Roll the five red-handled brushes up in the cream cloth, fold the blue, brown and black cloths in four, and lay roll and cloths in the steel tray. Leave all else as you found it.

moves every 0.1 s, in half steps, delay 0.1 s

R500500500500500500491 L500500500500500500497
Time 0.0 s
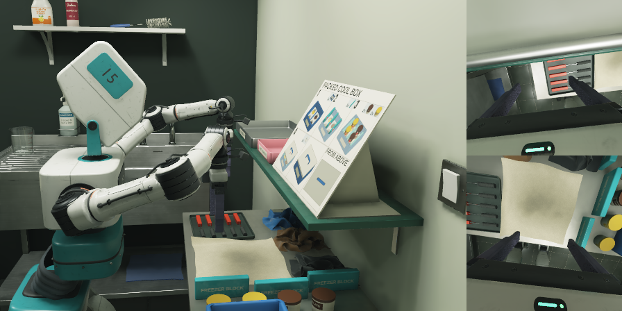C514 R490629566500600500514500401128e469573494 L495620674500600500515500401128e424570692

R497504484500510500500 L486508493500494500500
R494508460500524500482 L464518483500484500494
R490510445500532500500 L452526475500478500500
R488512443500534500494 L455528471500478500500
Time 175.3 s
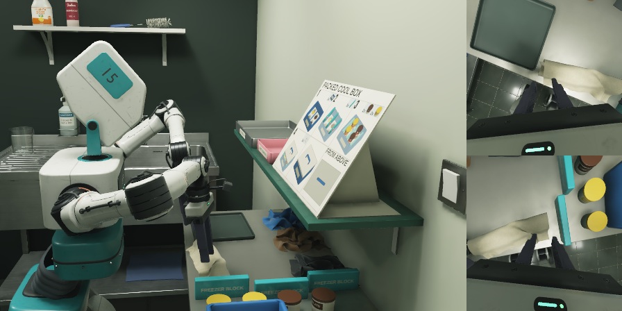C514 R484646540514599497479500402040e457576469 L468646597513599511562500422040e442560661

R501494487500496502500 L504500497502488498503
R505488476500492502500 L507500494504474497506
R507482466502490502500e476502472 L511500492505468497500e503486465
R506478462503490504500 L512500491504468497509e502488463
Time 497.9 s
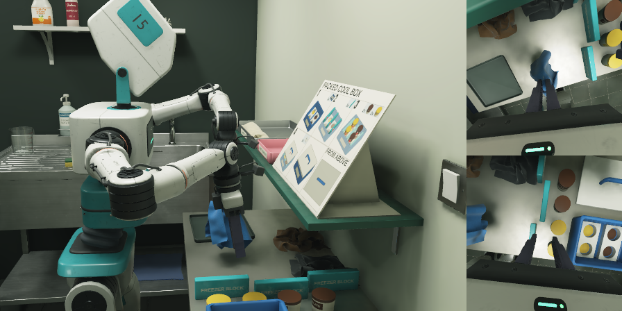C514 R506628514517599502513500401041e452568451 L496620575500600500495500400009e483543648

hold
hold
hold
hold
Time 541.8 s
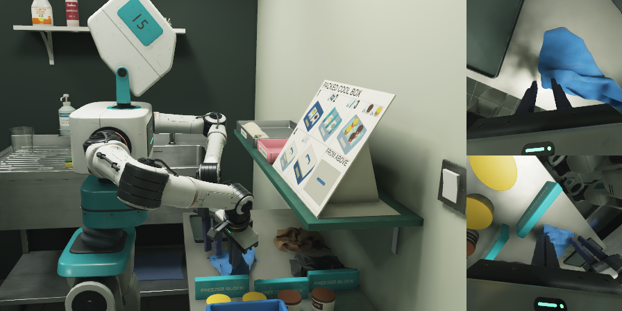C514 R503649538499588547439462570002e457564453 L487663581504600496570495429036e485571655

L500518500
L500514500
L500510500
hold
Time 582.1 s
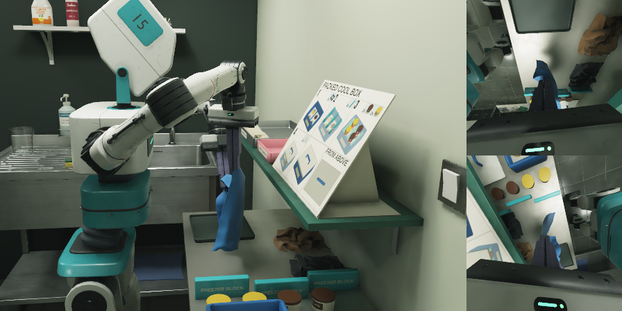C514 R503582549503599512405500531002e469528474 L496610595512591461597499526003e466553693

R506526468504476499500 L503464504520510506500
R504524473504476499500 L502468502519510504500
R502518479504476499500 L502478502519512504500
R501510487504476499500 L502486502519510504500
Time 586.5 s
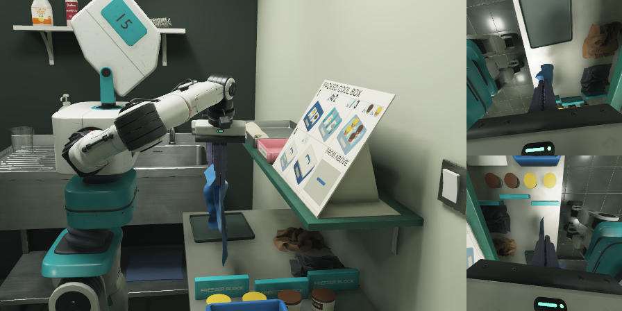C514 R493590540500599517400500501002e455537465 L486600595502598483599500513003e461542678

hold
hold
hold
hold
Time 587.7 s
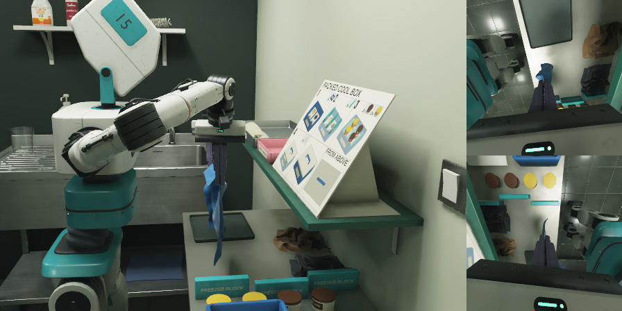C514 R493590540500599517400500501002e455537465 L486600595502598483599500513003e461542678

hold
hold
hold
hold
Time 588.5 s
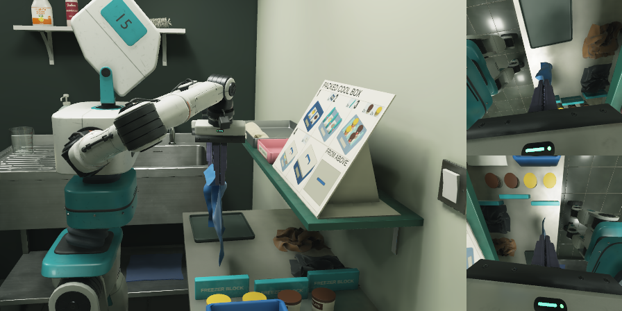C514 R493590540500599517400500501002e455537465 L486600595502598483599500513003e461542678

hold
hold
hold
hold
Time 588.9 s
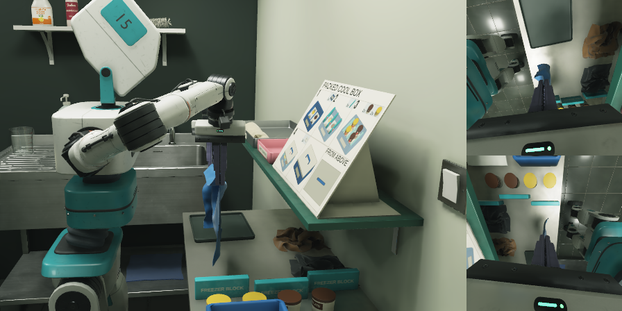C514 R493590540500599517400500501002e455537465 L486600595502598483599500513003e461542678

hold
hold
hold
hold
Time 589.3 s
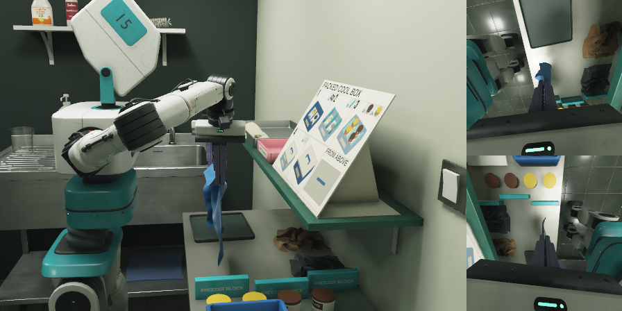C514 R493590540500599517400500501002e455537465 L486600595502598483599500513003e461542678

hold
hold
hold
hold
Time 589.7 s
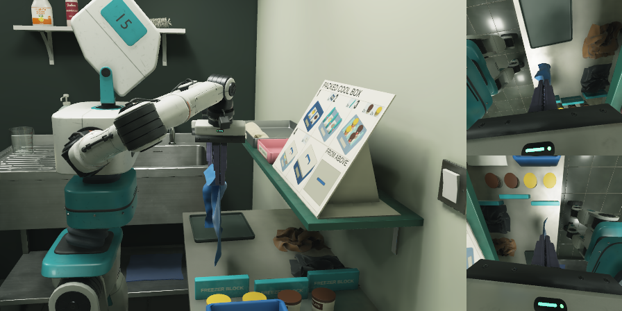C514 R493590540500599517400500501002e455537465 L486600595502598483599500513003e461542678

hold
hold
hold
R479504496499498506500 L477506499499500506500
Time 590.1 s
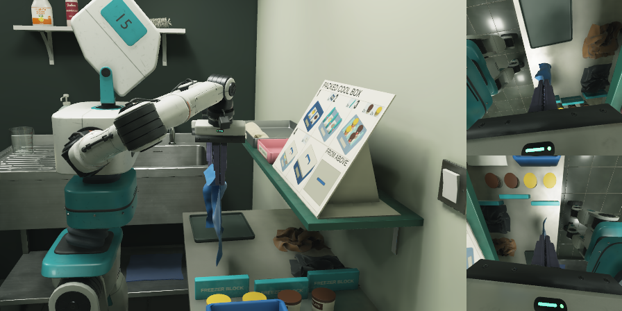C514 R493590540500599517400500501002e455537465 L486600595502598483599500513003e461542678

R456508493498496511500 L454512497499500513500
R437512491499496513500 L438516497499500513500
R428514488499496515500 L428518497499502515500
R426516489499496515500 L426520497499502515500
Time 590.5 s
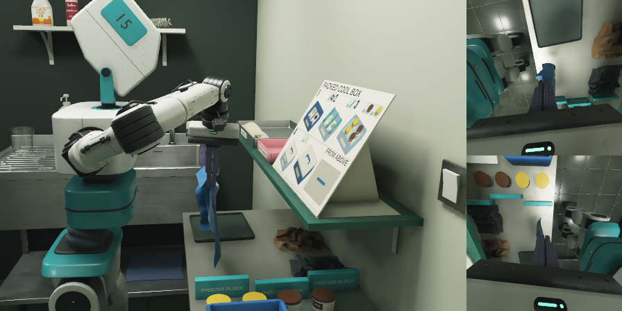C514 R482592538493598516400493499002e452540461 L475602594495598482599507513003e461544679

R430518490499496516500 L430524498497500515500
R445520491499496516500e487508488 L444528497497500515500
R462526494499496515500 L461532498499500515500
R477540497499498513500 L477544499499500515500
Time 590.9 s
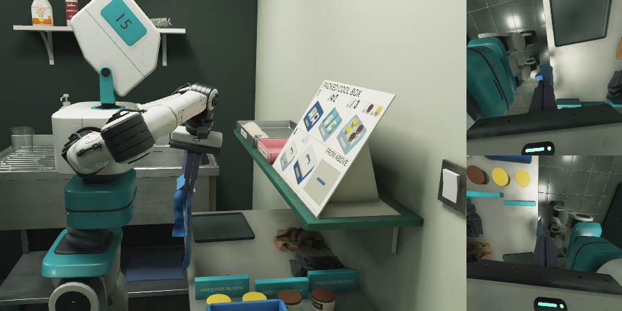C514 R470595536483597515402483497002e449542459 L463607593486597480598517513003e461547681

R489554498498500511500 L489556498499500513500e506530501
R496570501500500510500 L496570499498500509500
R496580501500500508500 L496578499498500509500
R498574498500500508500 L498574500500500508500
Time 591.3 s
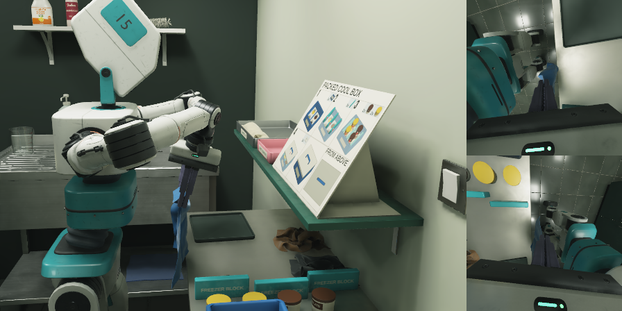C514 R467607535474596514403474496002e451546458 L459619593477595480596526512003e462554681

R502562500499500506500e513514505 L502562502499500506500
R513544501500500498500 L511544502500500498500
R525528503502500489500 L525528503502500489500
R540520504503500485500 L542520504501500485500
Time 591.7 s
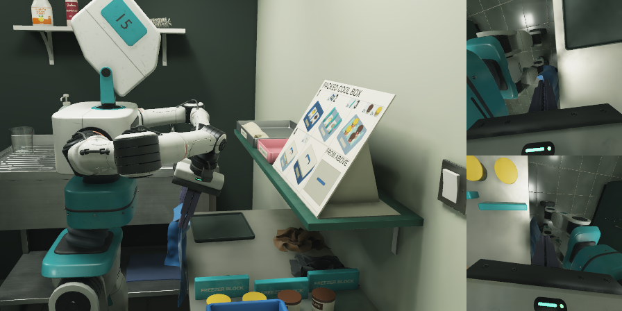C514 R468621536471595514404471496002e454550459 L460633593474594479595529512003e464562681

R554518505503500483500 L557516507501500484500
R563516507501500484500 L561516510503500483500
R563516509501500484500 L563516509503500483500
R559518508502500481500 L559518506502500481500
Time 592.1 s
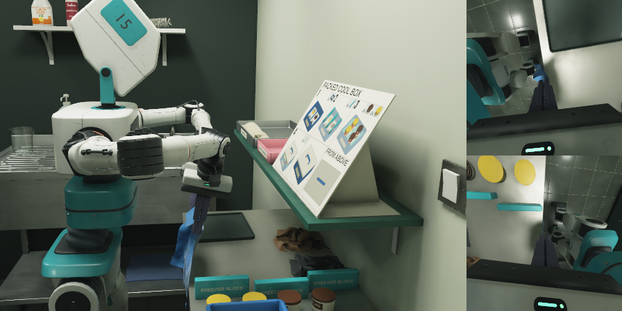C514 R478625537481597515402482496002e456551460 L471637595485597481598518512003e464562680

R557520507503500477500 L554520505503500477500
R555520507505500474500e498500498 L554520505503500475500e501492496
R552520505502500473500 L555520507503500475500
R552520505502500473500 L553520507503500475500
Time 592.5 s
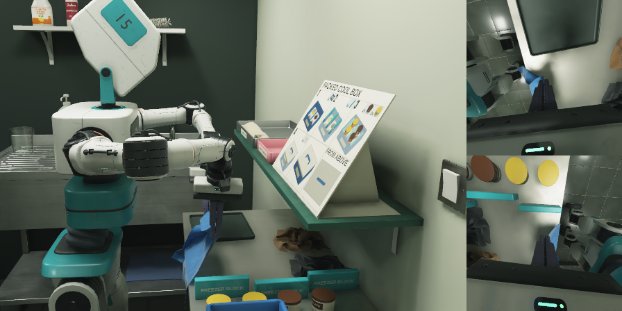C514 R491629539497598517400497496002e457552461 L483641596500599483599502512003e464562679

R553520507503500475500 L552520505503500475500
R553520507504500479500 L552520505501500477500
R555518507504500481500 L555518507502500479500
R554518505502500481500 L555518507502500481500
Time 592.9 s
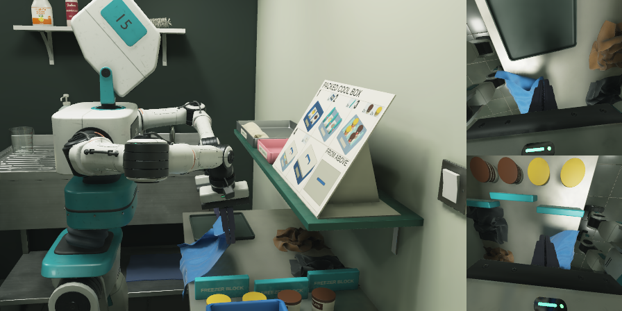C514 R504634540516597520402517496002e458554462 L496646598519597485598483512003e465563679

R552516505502500479500 L550518506502500481500
R540514504502500479500 L540514506502500479500
R527510502502500481500 L527508504502500481500
R513504501 L513504501
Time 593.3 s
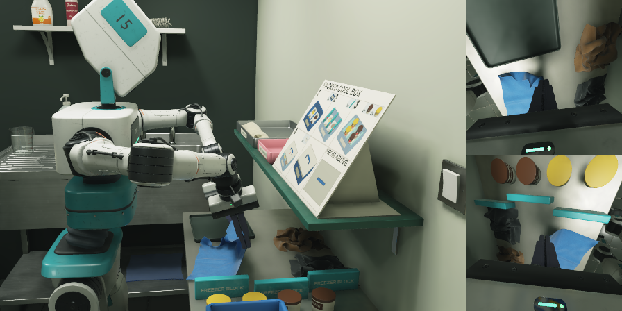C514 R514637541530593521405531496002e459557462 L506650599533594487594469512003e465566678

L504500499499500496500
L502500500500500498500
L500500500
hold
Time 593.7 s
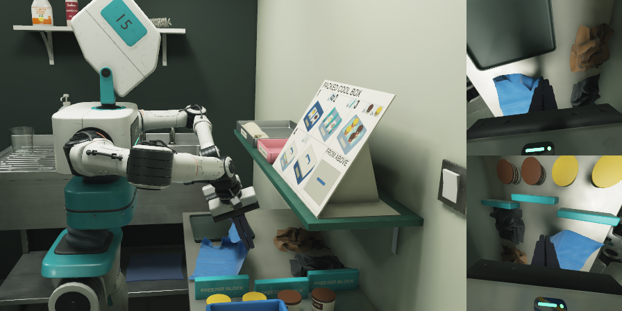C514 R515638542532592522406534496002e459557462 L507650599536592487593466512003e465566678

hold
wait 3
R514514497497502495500e508496507 L514508497503498495500
R527528494494504491500 L529518494504498489500
R540538494494504489500 L542526493503498487500
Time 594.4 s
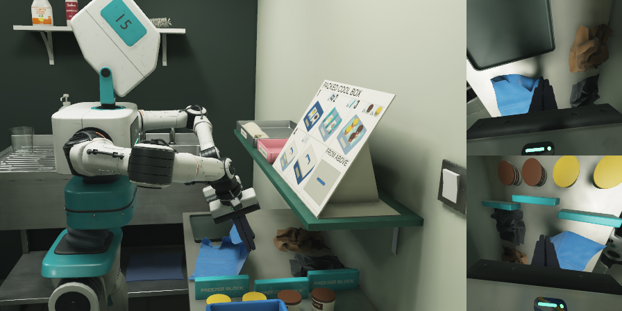C514 R517641541535592519407537497002e461557464 L510652599539591489592462512003e467567676

R543544491494504489500 L545528493503500487500e512516471
R543544491492504489500 L543526493503500487500e512510471
R541542491492504491500 L541524491503498487500e511514473
R540538494494502493500 L539522492503498487500e509522474
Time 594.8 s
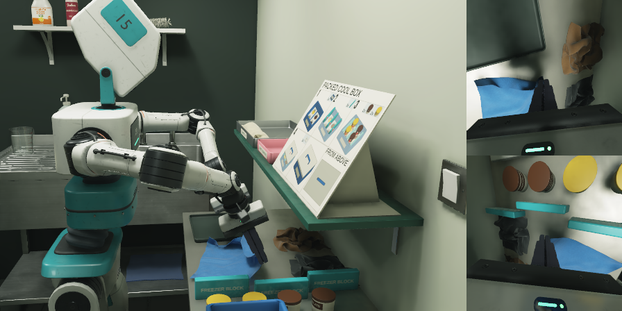C514 R526649540541590514409542497002e465560467 L519657597546588491588455511003e469569671

R540536494495502495500 L536520495506498489500
R540536494 L534518495506498489500
R538538494498502498500 L534518495504498489500
R536534495496502499500 L531514493503498487500
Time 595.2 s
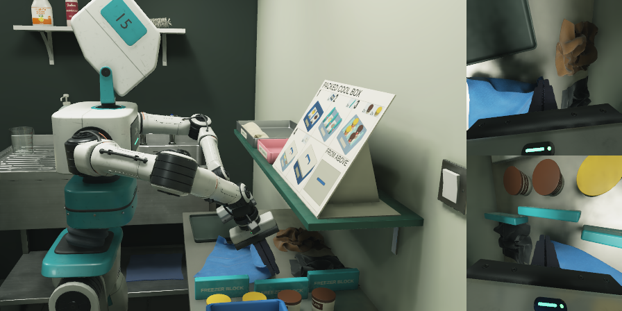C514 R535658538544589510410544497002e471565474 L528662596554584496584446511003e471575664

R532528495495502497500 L527512494503500487500
R524520497495502497500 L522510497504498489500
R514514499 L514506499504498491510
R508506498498502498500 L508500500503500493507
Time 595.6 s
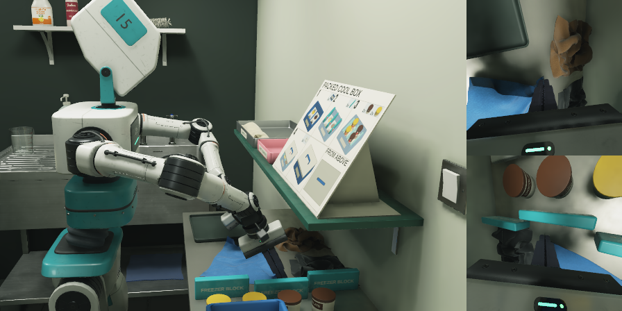C514 R540663538545589507411545497002e473567477 L532664595560580499579440510003e471577661

L504496499501500496517
R500500500500500500500 L502494500
L500490500500500500519
L496482501499500504500
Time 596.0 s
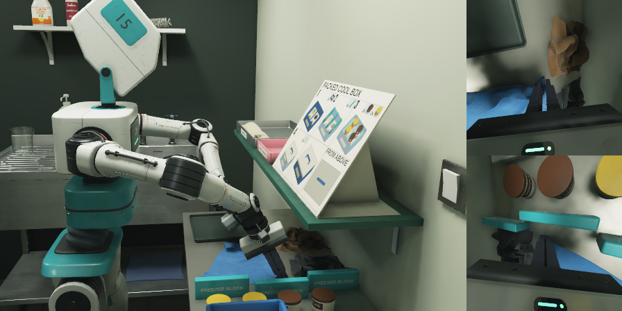C514 R541664537545589506411545497002e474568478 L533663595562578499578438510015e471578660

L490478500500500508500
L484474501500500510500
L478470501498500511504
L474470501498500509500
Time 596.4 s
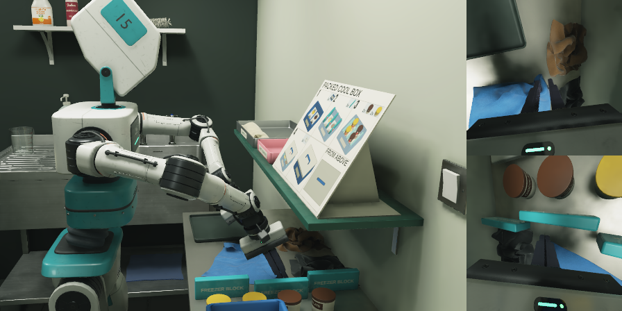C514 R541664537545589506411545497002e474568478 L529657595557582499582444511026e471573663

L472474502500502508500
L472480504504510511500
L472484504511520512500
L468486505513526514500
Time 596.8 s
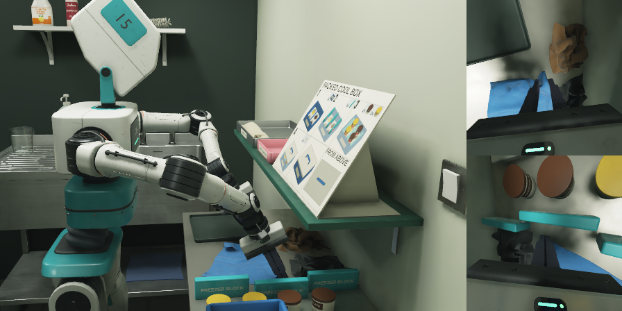C514 R541663537545589506411545497002e474568478 L524652596551586497586449505026e471569665

L464486505513526514503e497466507
L462486506513526514500
L463488508513526514500
L463490510513526514500
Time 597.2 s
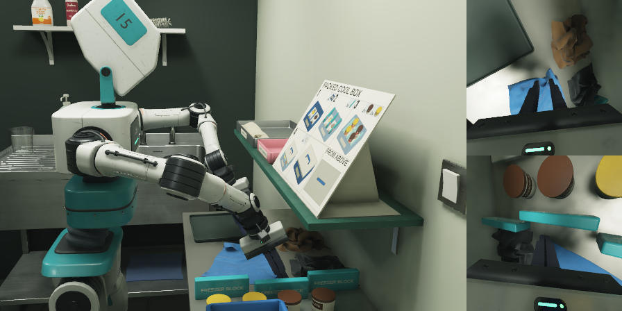C514 R541663537545589506411545497002e474567478 L516649597542591497589458483026e470562667

L465490507513526514500
L467490507513526514500
L469492507513526514500
L473492508513526512500
